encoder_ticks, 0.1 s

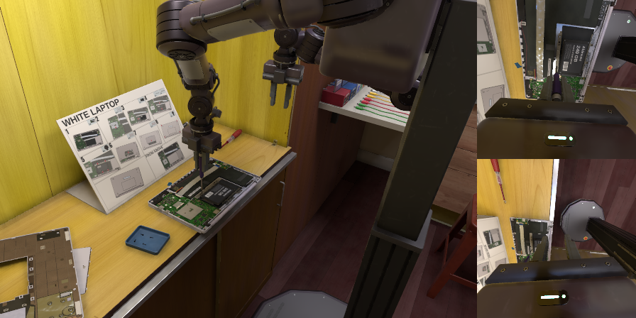R joints -21 5 -12 132 -1 -110 94, 322 -172 1047, 1 -1 -100, -99 -16 0, 32. L joints 71 8 -120 66 -54 -5 -119, 459 46 876, 0 0 -100, -100 1 0, 15. Torso joints 936. Base. Camera -99 800 1501, 42 -73 -54, -85 -52 5
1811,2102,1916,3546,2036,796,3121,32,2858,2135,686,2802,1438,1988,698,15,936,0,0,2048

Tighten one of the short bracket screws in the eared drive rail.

1812,2102,1917,3546,2036,795,3120,32,2896,2107,603,2809,1489,2040,457,0,936,0,0,2048
